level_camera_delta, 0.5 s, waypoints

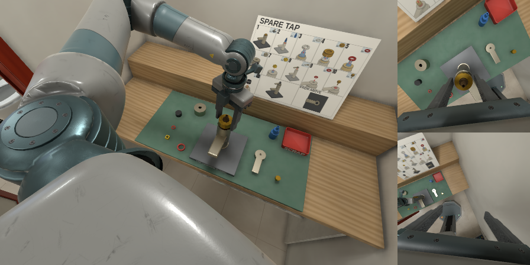R 416 -57 93, 12 99 -7, 54 -12 -83, 128. L 100 534 415, 0 100 0, 65 0 -76, 64. Base. Head 44 56. Camera 719, 0 83 56, 100 0 0

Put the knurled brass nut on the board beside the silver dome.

R501500500500500500500 L499500501500559500464 B500500500 E499500
